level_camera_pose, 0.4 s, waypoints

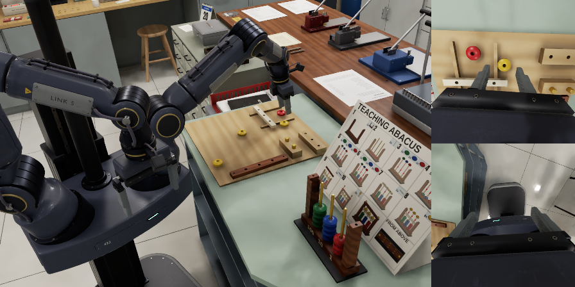R -191 573 644, 0 100 0, -77 0 -63, 110. L 206 784 1351, 14 99 4, 29 -1 -96, 52. Base. Camera 1613, -5 57 82, 100 9 0
R452643411500600500423500437110 L552696588514599504529499404052 B500500500

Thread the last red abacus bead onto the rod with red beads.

L550702608512599506544500410052
